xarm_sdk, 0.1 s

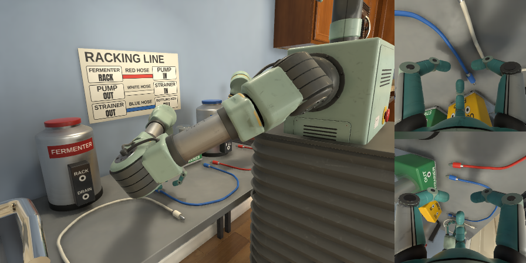R 470 -69 159, 24 20 -95, -94 31 -17, 43, tips 0 -31 133, 25 15 132, -25 14 133. L 454 260 48, 0 1 -100, -6 100 1, 42, tips 0 31 134, 24 -14 132, -24 -14 132. Base. Camera -141 667 410, 71 -67 -24, -69 -72 -4
right.set_servo_cartesian([470.2, -69.0, 158.8, -170.0, 15.0, -105.8])
right.set_gripper_position(259)
right.move_thumb(0.0, -30.9, 133.1)
right.move_index(25.3, 14.6, 132.2)
right.move_middle(-25.0, 14.4, 132.6)
left.set_servo_cartesian([453.7, 260.1, 48.4, 179.7, 0.1, -176.5])
left.set_gripper_position(250)
left.move_thumb(0.0, 30.9, 134.0)
left.move_index(24.0, -14.2, 132.2)
left.move_middle(-24.0, -14.3, 132.3)
base.move(0.0, 0.0, 0.0)

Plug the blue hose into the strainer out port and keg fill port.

right.set_servo_cartesian([471.0, -54.5, 126.7, -177.1, 12.7, -126.6])
right.set_gripper_position(265)
right.move_thumb(0.0, -30.7, 132.7)
right.move_index(25.8, 14.8, 132.2)
right.move_middle(-25.7, 14.8, 133.1)
left.set_servo_cartesian([453.7, 260.1, 48.6, 179.8, -0.1, -176.8])
left.set_gripper_position(261)
left.move_thumb(0.0, 29.5, 132.4)
left.move_index(26.4, -15.0, 132.9)
left.move_middle(-26.4, -14.9, 132.9)
base.move(0.1, 0.0, 0.0)
